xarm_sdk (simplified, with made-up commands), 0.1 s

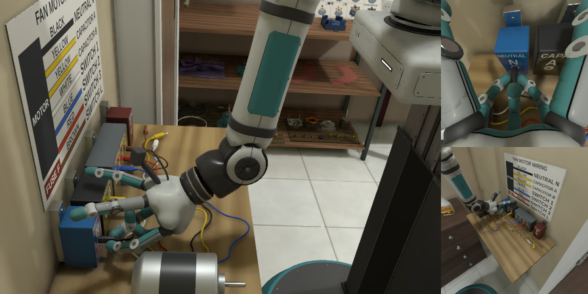R 630 338 47, 81 19 -55, -39 -53 -75, 86, tips 0 -119 127, 112 -36 129, 7 11 147, 12 -17 93, -14 -6 148. Base. Camera 491 848 556, -4 -85 -53, -100 1 7
arm.set_servo_cartesian([630.2, 337.6, 47.5, -126.3, -20.7, -62.5])
arm.set_gripper_position(463)
arm.move_thumb(0.0, -118.8, 127.3)
arm.move_index(112.2, -36.1, 129.2)
arm.move_middle(7.3, 11.3, 147.0)
arm.move_ring(12.0, -17.1, 93.0)
arm.move_little(-13.8, -6.3, 147.7)
base.move(0.0, 0.0, 0.0)

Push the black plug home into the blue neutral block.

arm.set_servo_cartesian([632.6, 337.7, 46.8, -126.1, -20.7, -62.6])
arm.set_gripper_position(480)
arm.move_thumb(0.0, -118.9, 127.1)
arm.move_index(112.2, -36.0, 129.2)
arm.move_middle(16.3, 12.3, 147.0)
arm.move_ring(12.0, -16.9, 93.0)
arm.move_little(-18.8, -9.3, 147.7)
base.move(0.4, 0.0, 0.0)
